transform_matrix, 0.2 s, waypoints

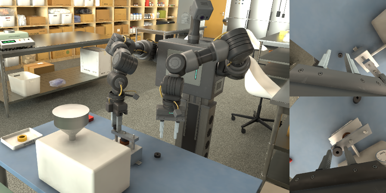R 620 -48 977, 0 0 -100, 38 92 0, 38. L 570 186 997, 0 0 -100, 55 -84 0, 44. Base. Camera 1436 659 1516, -77 -53 -34, -58 81 5
right matrix: -0.924 0.383 0.000 0.620 0.383 0.924 0.001 -0.048 0.000 0.001 -1.000 0.977; gripper: 0.038
left matrix: 0.837 0.547 -0.001 0.570 0.547 -0.837 0.000 0.186 0.000 -0.001 -1.000 0.997; gripper: 0.044
base: 0.000 0.000 0.000

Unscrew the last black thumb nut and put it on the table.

right matrix: -0.995 0.098 -0.001 0.620 0.098 0.995 0.000 -0.048 0.001 0.000 -1.000 0.976; gripper: 0.019
left matrix: 0.837 0.547 -0.001 0.570 0.547 -0.837 0.001 0.186 0.000 -0.001 -1.000 0.997; gripper: 0.045
base: 0.000 0.000 0.001
